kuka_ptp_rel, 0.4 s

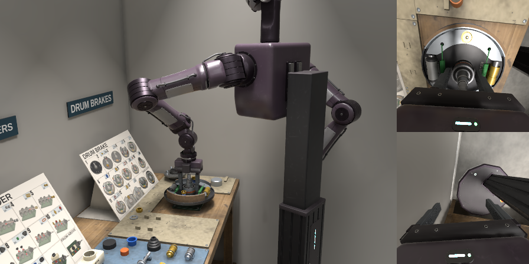R joints -56 1 1 92 0 -35 135, 26 -233 727, 0 -1 -100, -71 71 -1, 110. L joints 72 51 -117 116 -57 -28 89, 306 196 928, 1 0 -100, -87 -49 -1, 59. Torso joints 923. Base. Camera -675 1167 1502, 67 -70 -24, -73 -68 -2

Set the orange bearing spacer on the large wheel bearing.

L: PTP_REL {A1 4.60, A2 2.93, A3 3.25, A4 6.84, A5 -7.71, A6 2.50, A7 5.35}
